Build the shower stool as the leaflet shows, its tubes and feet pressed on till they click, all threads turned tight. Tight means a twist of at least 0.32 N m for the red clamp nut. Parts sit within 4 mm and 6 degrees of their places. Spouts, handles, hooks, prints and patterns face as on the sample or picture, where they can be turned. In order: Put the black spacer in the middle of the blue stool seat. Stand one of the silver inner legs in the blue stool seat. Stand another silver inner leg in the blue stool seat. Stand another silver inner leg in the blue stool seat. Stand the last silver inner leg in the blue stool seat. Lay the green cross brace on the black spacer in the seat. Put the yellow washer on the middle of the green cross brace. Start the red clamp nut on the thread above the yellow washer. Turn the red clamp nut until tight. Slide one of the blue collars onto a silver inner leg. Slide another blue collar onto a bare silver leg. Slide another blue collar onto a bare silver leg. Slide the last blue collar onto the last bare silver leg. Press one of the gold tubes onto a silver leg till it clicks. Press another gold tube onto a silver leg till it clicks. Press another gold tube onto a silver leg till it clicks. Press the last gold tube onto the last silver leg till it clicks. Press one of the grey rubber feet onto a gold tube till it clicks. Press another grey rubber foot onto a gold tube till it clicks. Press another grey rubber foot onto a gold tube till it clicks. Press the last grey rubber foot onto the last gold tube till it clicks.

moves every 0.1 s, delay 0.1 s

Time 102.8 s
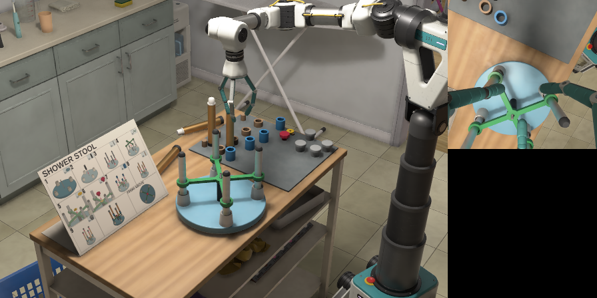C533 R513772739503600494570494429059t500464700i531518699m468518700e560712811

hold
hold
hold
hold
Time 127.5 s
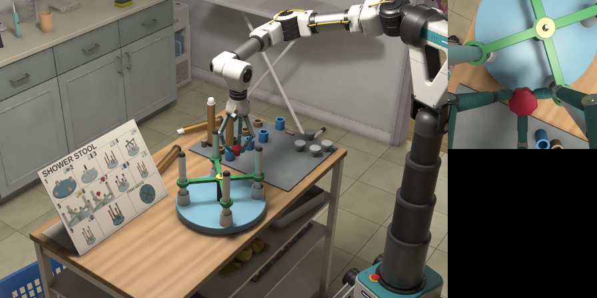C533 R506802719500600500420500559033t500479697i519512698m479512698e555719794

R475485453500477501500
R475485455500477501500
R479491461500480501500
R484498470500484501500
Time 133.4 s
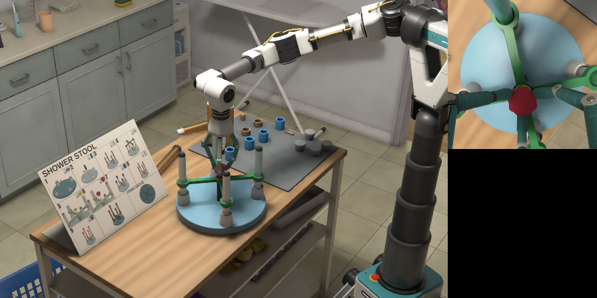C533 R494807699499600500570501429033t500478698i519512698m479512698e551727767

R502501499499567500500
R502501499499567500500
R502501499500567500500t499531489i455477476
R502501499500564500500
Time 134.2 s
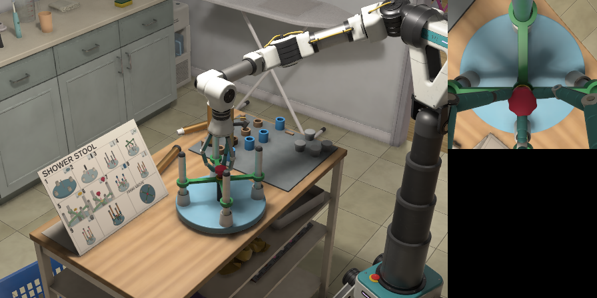C533 R494808698499600500461500408033t500478698i519511698m479511698e552730767

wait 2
Rt500517495i475487490m526486490
Rt500499500i500500501m500500501
Ri501500500m499500500
Rt500499500i501501500m499501500
Rt500499500i501501500m499501500
Rt500498500i501501500m499501500
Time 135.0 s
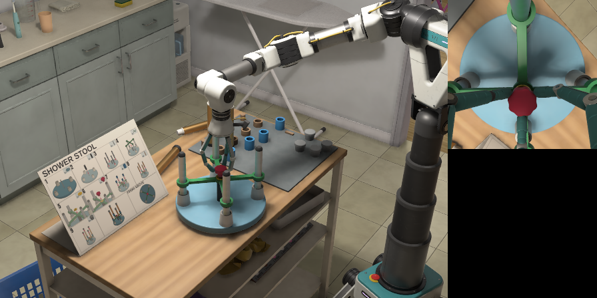C533 R494808698500600500461500408039t500475698i522513698m477513699e552730767

Rt500496500i502502500m497502500
Rt500497500m498501500
Rt500498500i502501500
Rt500498501i503501501m499501501
R502497500500496500500t500498501
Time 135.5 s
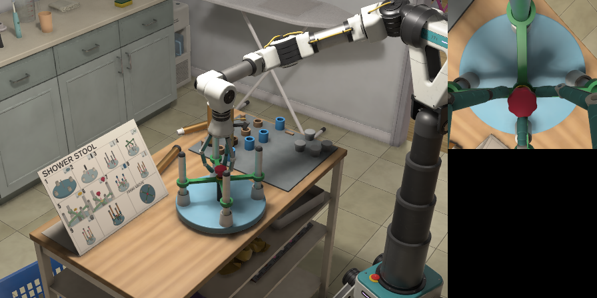C533 R494808698500600500461500408045t500471698i524515698m474514699e552730767

R502496500500489500500t500498501
R501495500500475500500m499500500
R501496500500457500500
R501497500500444500500
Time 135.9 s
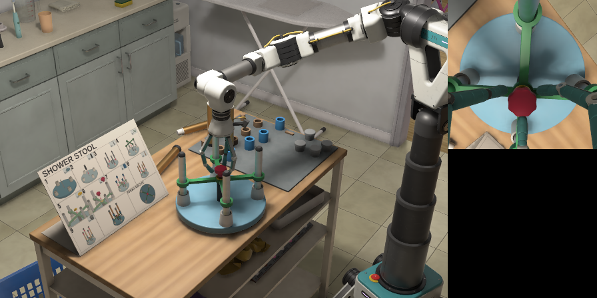C533 R494807698500600500485500401049t500469700i526515699m473515700e552729767

R502498500500437500500
R502498499500435501500m500501500
R502499500501434501500
R502498499501433500500
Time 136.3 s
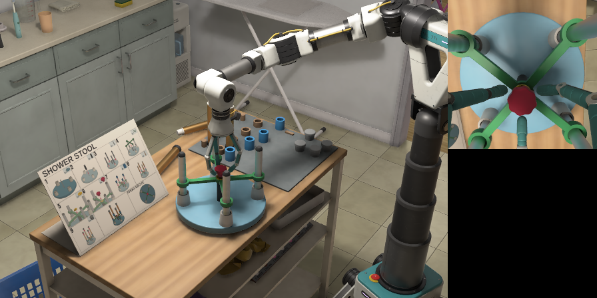C533 R494807698500600500549500413049t500469700i526515699m473516700e551728768

R502498499501433500500
R501498499500434500500
R502499500500434500500
R502499500500434500500
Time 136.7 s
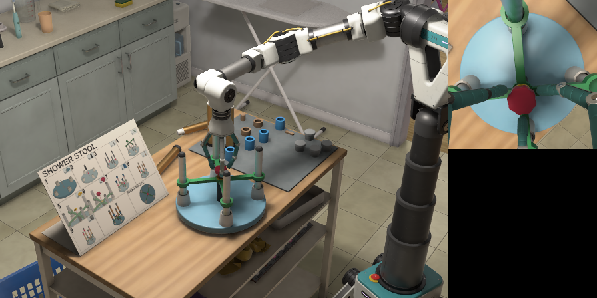C533 R494807698500600500598500482050t500469700i526515699m473516700e551726768

R502499500500433500500
R501498500500434500500
R501498500500434500500
R502498500500434500500
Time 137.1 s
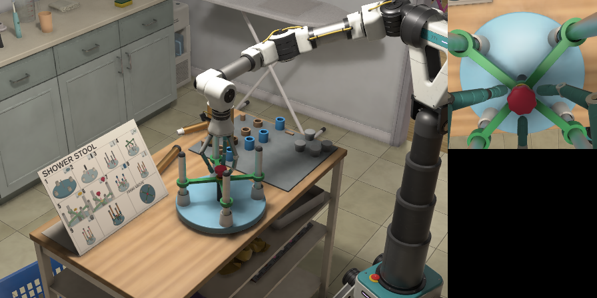C533 R494807698500600500582500557050t500469700i526515699m473516700e550724768

R502498500500433500500
R502498500500433500500
R502498500500434500500
R501498500500434501500
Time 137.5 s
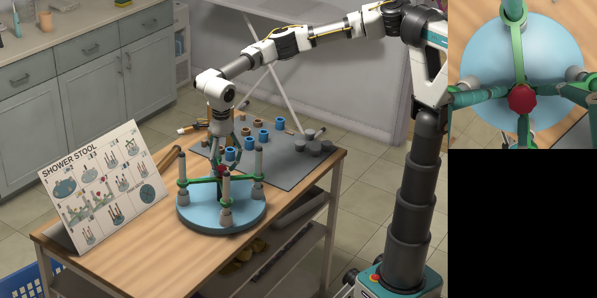C533 R494807698500600500518500598050t500469700i526515699m473516700e550723768

R502499500500434501500
R502499499501434500500
R502499499501434500500
R501499499501433500500
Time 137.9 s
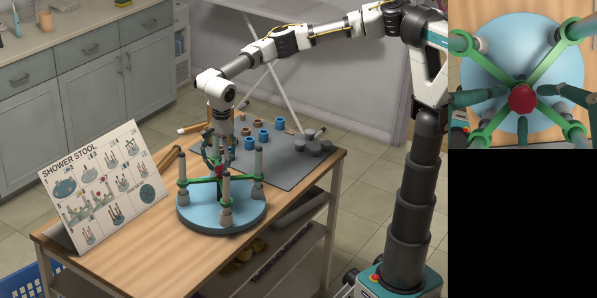C533 R494807698500600500444499583050t500469700i526515699m473516700e549722768

R501498500500433500500
R501498501500434500500
R502498500500434500500
R502498499500434500500
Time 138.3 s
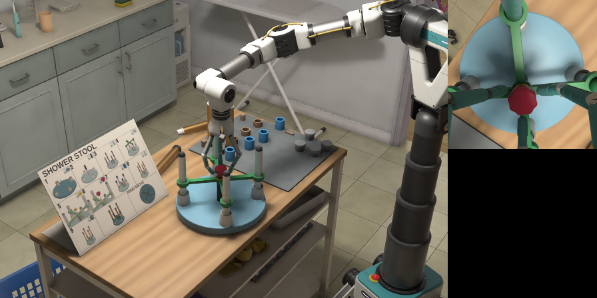C533 R494807699499600500402499519050t500469700i526515699m473516700e549721768

R502498499501434500500
R502499500501445500500
R502499500500466500500
R502498500500485500500i501501500
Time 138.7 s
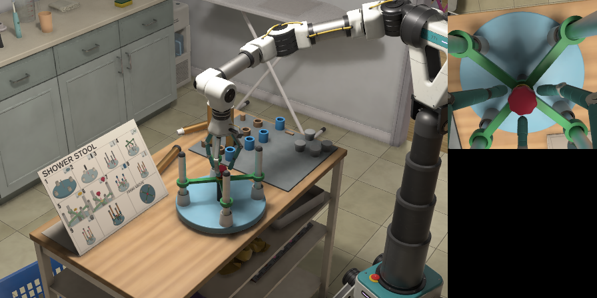C533 R494807698499600500409499459050t500469700i526515699m473516700e549720768

hold
hold
hold
Rt500503500i498499500m502498500
Rt500505500i496497500m504497500
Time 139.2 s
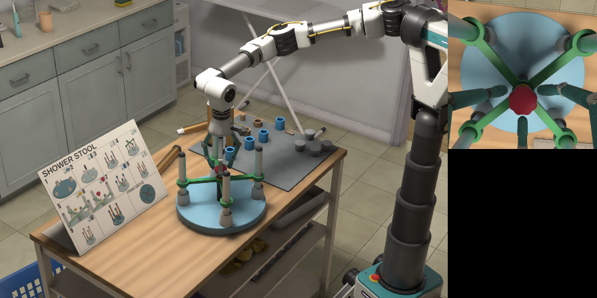C533 R494807699499600500412500452047t500471700i526515699m474515700e549720768

Rt500505500m504497500
Rt500505500i496498500m504498500
Rt500504500i496498500m504498500
Rt500501500i499500500m501500500
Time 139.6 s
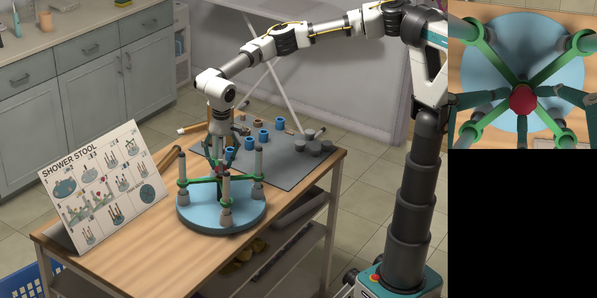C533 R494807699499600500412500452036t500477699i521513699m479512700e549720768

Rt500513496i484491495m517490495
Rt500526491i469482487m532481487
R502499500500503500500t500531488i462478482m539478481
R502499500500522500500t500528489i465480484m535479483
R501499499500543500500t500525491i467482486m533480485
R501499499500559500500i467482486m532480485
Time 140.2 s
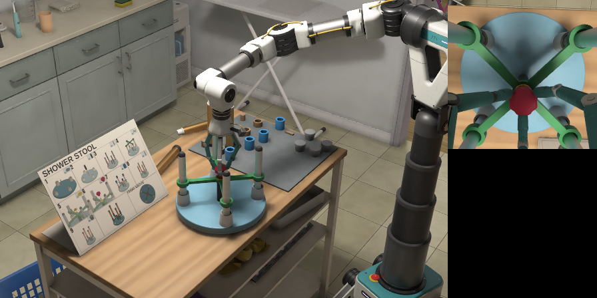C533 R494807698500600500402500481033t500478698i521512699m480512699e549720768

R501498500500566500500m533479485e502507498
R501499500500568500500i466482486
R501499500499568500500
R501498500500568501500
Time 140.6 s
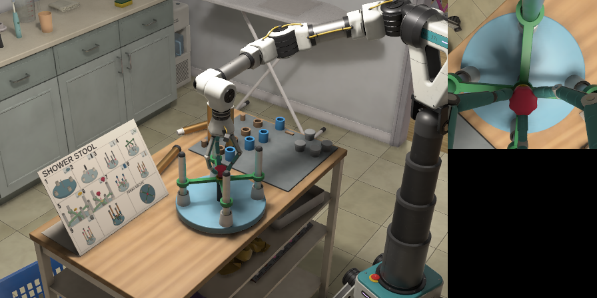C533 R494807698500600500412500548033t500478698i521512699m480512699e549722768

R502498501500568501500
R502499501500568500500
R502499501499568500500
R502499501499568500500
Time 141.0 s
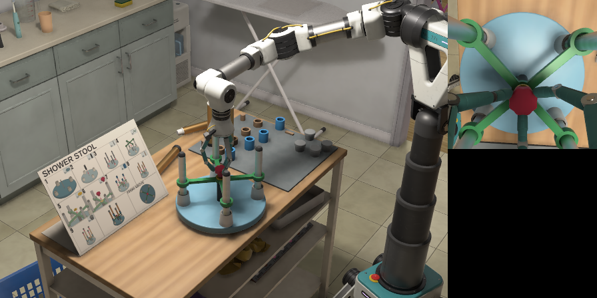C533 R494807698500600500483500598033t500478698i521511699m480512699e550723768

R502499501500568500500
R502499501500568500500
R502499501500568500500t500526491i465483485
R503499501500568500500m534479484
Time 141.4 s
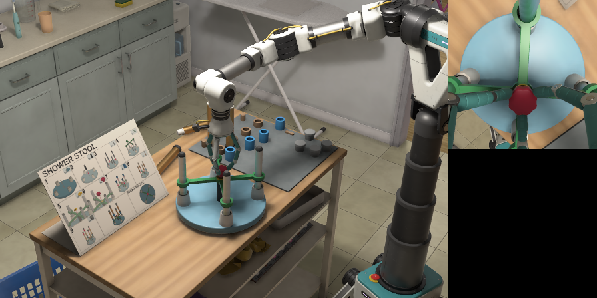C533 R494807698500600500550500586033t500478698i520511699m479512699e550724768

R503499500500568500500
R503499500500568500500
R503498500500567501500
R503498500500567501500t500527490i465482484m536479483
